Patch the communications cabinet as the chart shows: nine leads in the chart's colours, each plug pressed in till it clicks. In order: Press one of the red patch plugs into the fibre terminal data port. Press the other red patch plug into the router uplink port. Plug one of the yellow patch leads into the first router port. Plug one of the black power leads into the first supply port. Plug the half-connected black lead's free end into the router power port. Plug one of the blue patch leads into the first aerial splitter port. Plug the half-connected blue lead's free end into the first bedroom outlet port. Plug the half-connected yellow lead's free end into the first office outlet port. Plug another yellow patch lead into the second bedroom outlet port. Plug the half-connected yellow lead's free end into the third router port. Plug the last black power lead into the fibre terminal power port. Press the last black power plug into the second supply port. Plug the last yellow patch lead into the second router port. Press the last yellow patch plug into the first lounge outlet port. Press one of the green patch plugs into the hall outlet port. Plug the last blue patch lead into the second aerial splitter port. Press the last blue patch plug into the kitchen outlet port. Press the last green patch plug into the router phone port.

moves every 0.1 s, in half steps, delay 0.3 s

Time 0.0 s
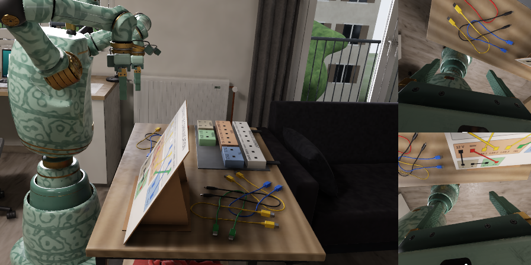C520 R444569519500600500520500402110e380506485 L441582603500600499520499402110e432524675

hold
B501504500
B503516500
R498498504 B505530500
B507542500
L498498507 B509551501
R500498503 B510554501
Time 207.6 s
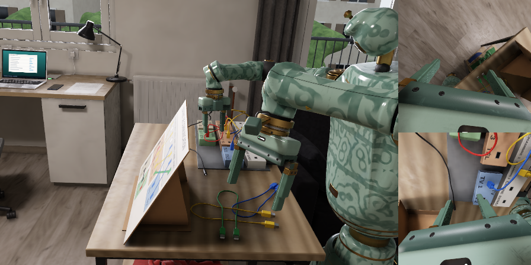C520 R519612556506598483594499533056e574561608 L531582401479597484439500579110e600533366

R492510446465510491500
R491512447465510493500
R493516450465508493500
R495520454465506493500
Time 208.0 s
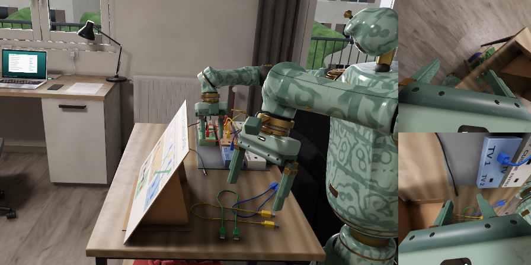C520 R518615543511590458597499524056e573566606 L531582401479597484439500579110e600533366

R494528460463506495500
R495534467463506495500
R497536479473504497500
R499536487483504499500
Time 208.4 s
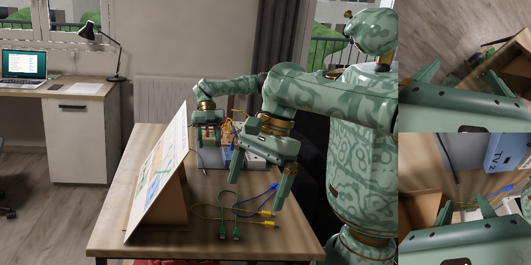C520 R516620533513575435598500519056e573575604 L530582400479597485439500579110e600533366

R500522494492502499500
hold
hold
hold
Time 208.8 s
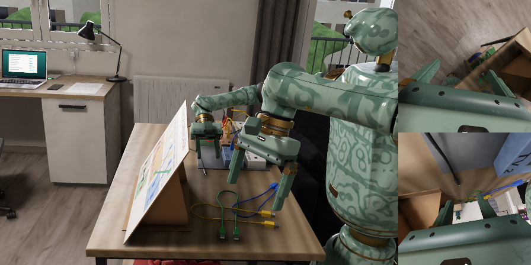C520 R516627529513564424599500516056e574582603 L530582401479597485439500579110e600533365

R492518491500502500463
R484536482500504500500
R488540486
R497534497
R503528500
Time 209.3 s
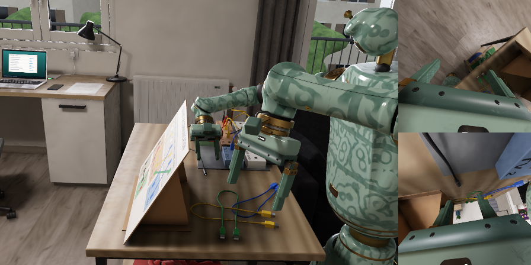C520 R515630528512564424599500516041e573584600 L531582401479597484439500579110e600533366

R502522499
R500514500
R500506500
hold
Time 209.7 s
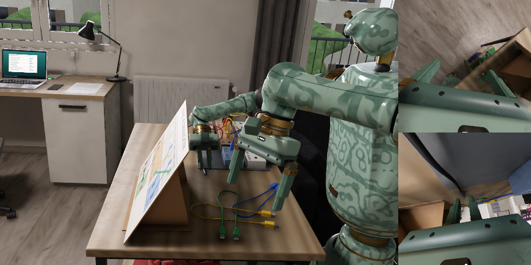C520 R514637527511564424599500515019e572587598 L531582401479597484439500579110e600533366

hold
R501498502500500500481
hold
hold
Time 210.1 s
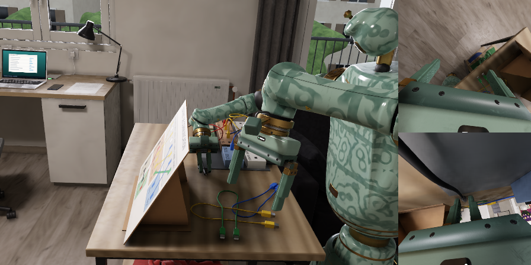C520 R514639527511564424599500515019e572588598 L531582401479597484439500579110e600533366

hold
hold
hold
R503478500503498500500
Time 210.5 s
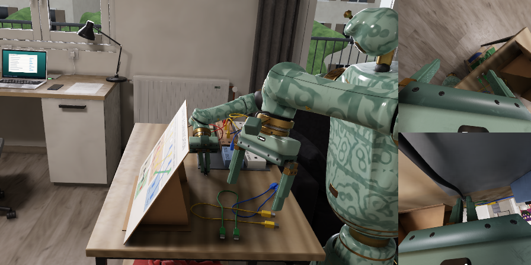C520 R514639527511564424599500515009e572588598 L530582401479597484439500579110e600533366

R504456502508494501500
R504438507518490503500
R506432516527484506500
R506432534531480508500
R506440553531480508500
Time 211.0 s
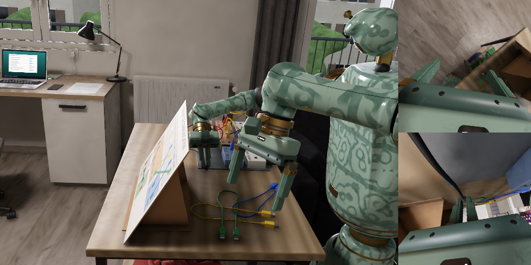C520 R514631528513570429598500519009e571582599 L530582401479597484439500579110e600533366

R508454570531482508500
R509468580530480511500
R507476584530480511500
R506478585529480512500
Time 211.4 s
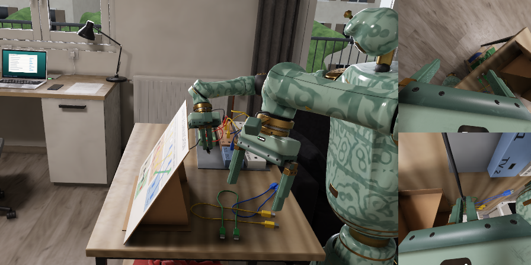C520 R515618539517585449595501532009e570570602 L530582400479597484439500579110e600533366

R505478591530480513500
R507480590532482515500
R506480588530482516500
R504480587527480516500
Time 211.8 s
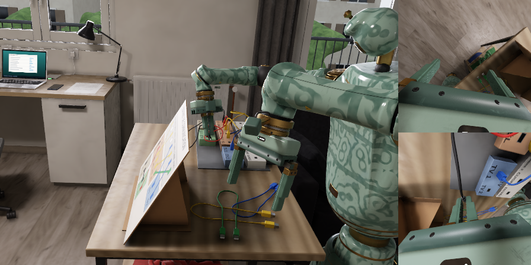C520 R516613555515594469590501544009e572565605 L530583400480597485439500579110e600533366

R503482588526480517500
R503484591527482519500
R503486588527482519500
R503488588526482520500
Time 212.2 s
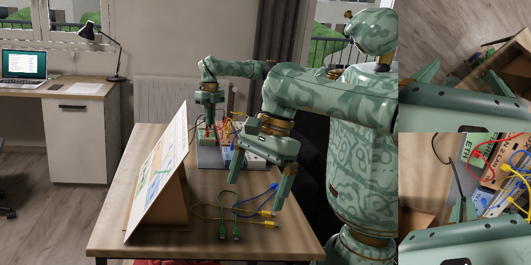C520 R517608577504600493581501559009e580560613 L530582400480597485439500579110e600533365

R503490588524482521500
R501492589524482524500
R501494587523482523500
R501496587521482524500
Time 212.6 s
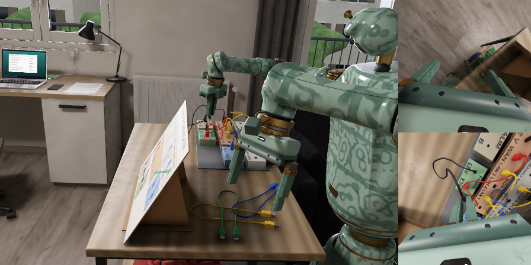C520 R517605597488599512572500570009e590560620 L530583400480597485439500579110e600533365

R501498587521482527500
R499502584521482527500
R498522571518482527500
R498542555517482528500
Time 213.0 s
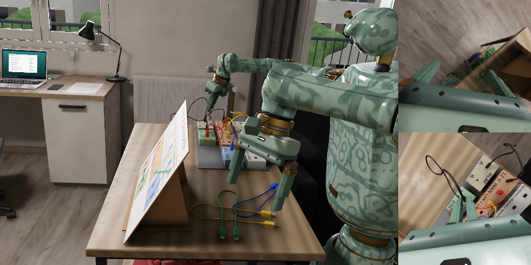C520 R517605616468591525561500579009e604560626 L530582401480597485439500579110e600533365

R498556531514484525500
R498560510510488518500
R499554498504494510500
R500542497
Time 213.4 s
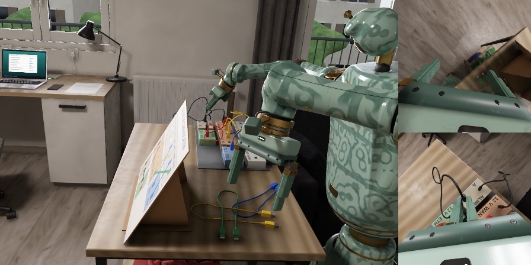C520 R517613629448580530550500587009e615560629 L531582401479597485439500579110e600533365

R502524499
R502508499500500500500
hold
hold
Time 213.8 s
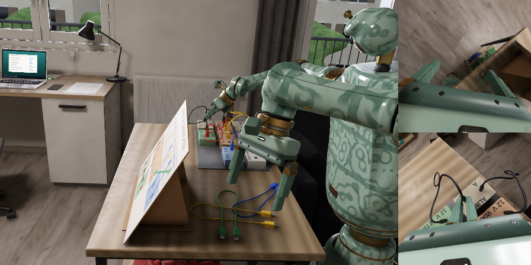C520 R516622629443577530547500588009e616561629 L530582401479597484439500579110e600533365

hold
R502508499502500499500
R502516499503502497500
R500514500
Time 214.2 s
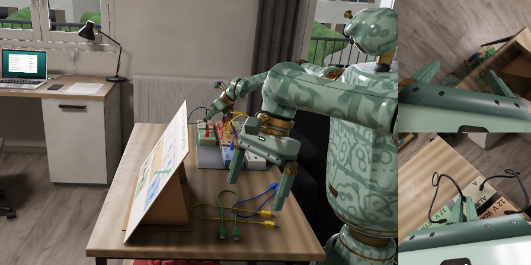C520 R516622629443577530547500588009e616561629 L530582401479597484439500579110e600533366

R500508500
R503508500
R503510500
R500510500
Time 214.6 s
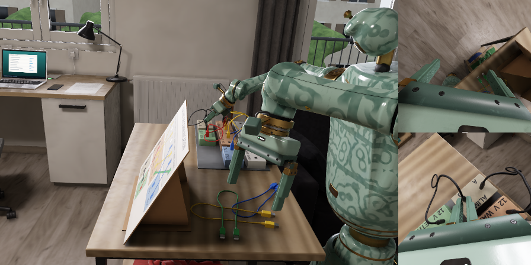C520 R516625629445577532548498588009e614562629 L530582401479597484439500579110e600533366

R500512500
hold
hold
R500508500
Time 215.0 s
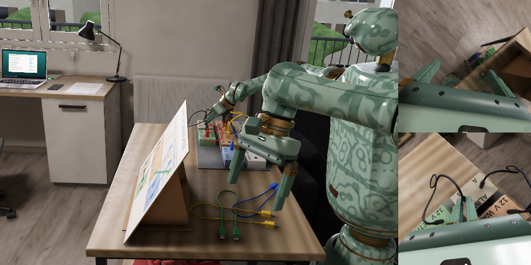C520 R516627629444577532548498588009e614562629 L531582400479597485439500579110e600533366

hold
R500508500
R498512501
R497518500
R496522501
R496524501
R496522501
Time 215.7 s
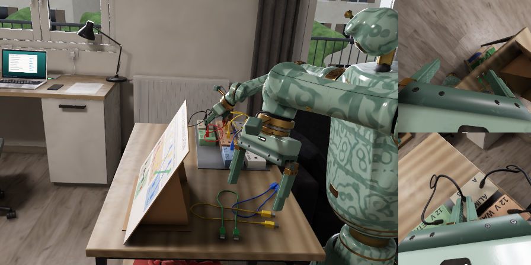C520 R516627629444576532548498588009e614563628 L531582400479597485439500579110e600533366

hold
hold
hold
R500510500
